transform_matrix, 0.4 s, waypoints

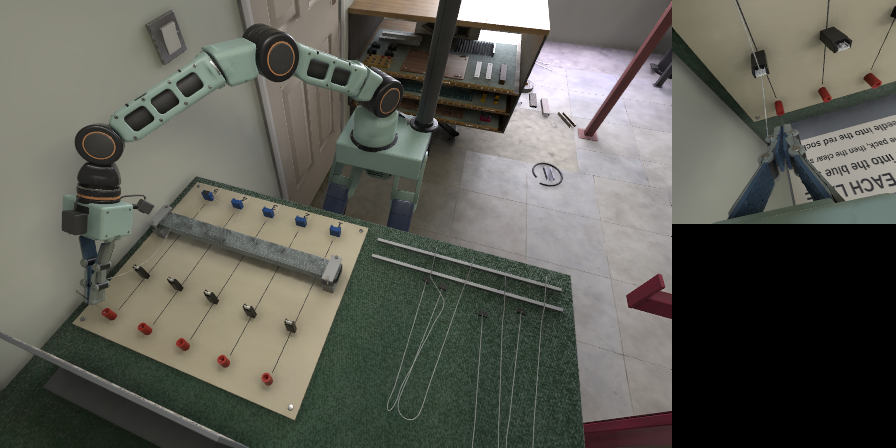R 770 -338 87, 65 1 -76, 1 100 2, 0. Base. Camera 873 201 644, -58 -23 -78, -35 94 -2
matrix: -0.761 0.012 0.648 0.770 0.021 1.000 0.006 -0.338 -0.648 0.018 -0.761 0.087; gripper: 0.000
base: 0.000 0.000 0.000

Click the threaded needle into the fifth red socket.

matrix: -0.761 -0.003 0.649 0.769 -0.001 1.000 0.004 -0.338 -0.649 0.002 -0.761 0.083
